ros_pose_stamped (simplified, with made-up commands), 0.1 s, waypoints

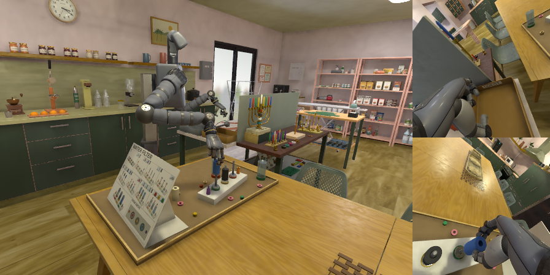R 266 -550 956, 1 -1 -100, 21 -98 2, 28, tips 14 24 124, 24 66 125, 6 68 125, -10 42 56, -22 42 51. L 460 320 1018, 0 0 -100, -86 51 0, 28, tips 16 -17 107, 16 -77 108, 6 -44 74, -10 -41 66, -21 -39 59. Base. Camera 55 -1550 1361, 14 95 -27, 99 -14 3
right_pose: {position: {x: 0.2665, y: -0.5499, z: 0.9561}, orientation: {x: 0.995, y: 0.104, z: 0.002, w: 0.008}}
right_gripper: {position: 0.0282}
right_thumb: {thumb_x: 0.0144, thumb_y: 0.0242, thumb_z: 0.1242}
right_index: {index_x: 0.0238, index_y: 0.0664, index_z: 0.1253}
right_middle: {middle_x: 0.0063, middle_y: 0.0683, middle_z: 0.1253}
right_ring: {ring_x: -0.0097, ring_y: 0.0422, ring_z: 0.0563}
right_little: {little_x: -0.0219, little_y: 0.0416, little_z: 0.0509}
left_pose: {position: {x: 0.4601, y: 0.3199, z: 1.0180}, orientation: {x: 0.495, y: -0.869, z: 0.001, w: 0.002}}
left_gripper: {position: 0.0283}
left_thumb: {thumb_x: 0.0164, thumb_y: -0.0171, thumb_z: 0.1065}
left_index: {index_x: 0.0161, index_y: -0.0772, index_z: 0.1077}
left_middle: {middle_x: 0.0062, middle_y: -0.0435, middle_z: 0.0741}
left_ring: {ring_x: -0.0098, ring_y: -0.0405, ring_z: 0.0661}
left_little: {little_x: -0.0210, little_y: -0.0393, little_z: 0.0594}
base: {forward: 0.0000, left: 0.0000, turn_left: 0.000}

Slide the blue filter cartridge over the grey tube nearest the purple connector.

right_pose: {position: {x: 0.2668, y: -0.5502, z: 0.9094}, orientation: {x: 0.995, y: 0.104, z: 0.003, w: 0.008}}
right_gripper: {position: 0.0137}
right_thumb: {thumb_x: 0.0160, thumb_y: 0.0369, thumb_z: 0.1214}
right_index: {index_x: 0.0227, index_y: 0.0603, index_z: 0.1238}
right_middle: {middle_x: 0.0064, middle_y: 0.0624, middle_z: 0.1235}
right_ring: {ring_x: -0.0099, ring_y: 0.0421, ring_z: 0.0560}
right_little: {little_x: -0.0212, little_y: 0.0407, little_z: 0.0516}
left_pose: {position: {x: 0.4601, y: 0.3200, z: 1.0178}, orientation: {x: 0.495, y: -0.869, z: 0.001, w: 0.002}}
left_gripper: {position: 0.0281}
left_thumb: {thumb_x: 0.0163, thumb_y: -0.0177, thumb_z: 0.1067}
left_index: {index_x: 0.0159, index_y: -0.0765, index_z: 0.1074}
left_middle: {middle_x: 0.0063, middle_y: -0.0435, middle_z: 0.0736}
left_ring: {ring_x: -0.0098, ring_y: -0.0406, ring_z: 0.0656}
left_little: {little_x: -0.0216, little_y: -0.0394, little_z: 0.0595}
